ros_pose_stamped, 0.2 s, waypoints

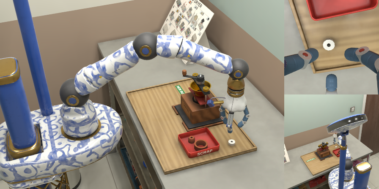R 611 -216 105, -1 1 -100, 64 76 1, 44, tips 0 -30 147, 26 15 146, -26 15 147. Base. Camera -11 -1308 1115, 20 80 -57, 96 -28 -6
pose: {position: {x: 0.6106, y: -0.2161, z: 0.1049}, orientation: {x: -0.343, y: -0.939, z: -0.006, w: 0.006}}
gripper: {position: 0.0442}
thumb: {thumb_x: 0.0000, thumb_y: -0.0300, thumb_z: 0.1465}
index: {index_x: 0.0262, index_y: 0.0148, index_z: 0.1465}
middle: {middle_x: -0.0262, middle_y: 0.0149, middle_z: 0.1466}
base: {forward: 0.0000, left: 0.0000, turn_left: 0.000}

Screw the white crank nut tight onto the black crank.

pose: {position: {x: 0.6117, y: -0.2217, z: 0.0642}, orientation: {x: -0.322, y: -0.947, z: -0.004, w: -0.002}}
gripper: {position: 0.0433}
thumb: {thumb_x: 0.0000, thumb_y: -0.0303, thumb_z: 0.1465}
index: {index_x: 0.0263, index_y: 0.0143, index_z: 0.1466}
middle: {middle_x: -0.0257, middle_y: 0.0142, middle_z: 0.1466}
base: {forward: 0.0005, left: 0.0002, turn_left: 0.000}
